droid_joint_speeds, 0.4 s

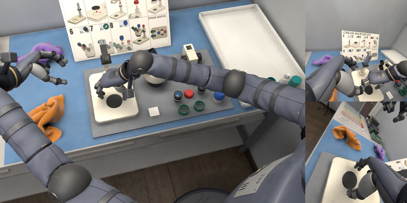R joints 57 4 -53 71 42 -70 8, 630 66 866, 0 0 -100, 75 67 0, 66, tips 15 6 124, 24 87 125, 7 87 125, -10 41 66, -22 39 59. L joints 72 19 -14 40 77 -92 -5, 688 184 1047, -35 -66 -67, -89 46 0, 56, tips 15 -12 124, 24 -82 125, 7 -82 125, -10 -40 66, -21 -39 59. Torso joints 653. Base. Camera 158 287 1671, 39 -34 -86, -63 -78 2

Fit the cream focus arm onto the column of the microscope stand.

[0.02, 0.08, 0.06, 0.17, 0.03, -0.11, 0.08, 0.04, 0.000, -0.036, 0.000, 0.000, 0.035, 0.000, 0.000, 0.034, 0.000, 0.000, 0.000, 0.000, 0.000, 0.000, 0.000, -0.25, 0.08, 0.05, 0.50, -0.07, 0.16, 0.40, 0.42, 0.000, 0.000, 0.000, 0.000, 0.000, 0.000, 0.000, 0.000, 0.000, 0.000, 0.000, 0.000, 0.000, 0.000, 0.000, 0.000, 0.000, 0.000, 0.000]
